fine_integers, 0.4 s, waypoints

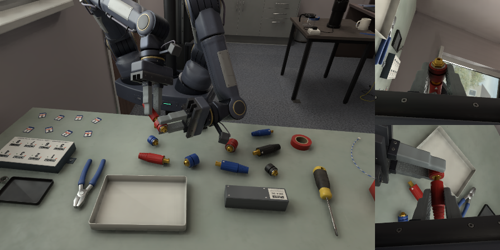R 557 184 178, 56 20 -80, 79 -40 46, 20. L 584 222 158, 74 -67 7, 13 24 96, 27. Camera 1069 451 534, -78 -26 -58, -32 95 1
55661,18375,17751,23319,16105,9091,2035,58382,22234,15778,12960,7902,4547,2663

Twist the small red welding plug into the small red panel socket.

56115,19037,17540,22722,16118,9283,30,58314,22168,15776,12934,7865,4552,0
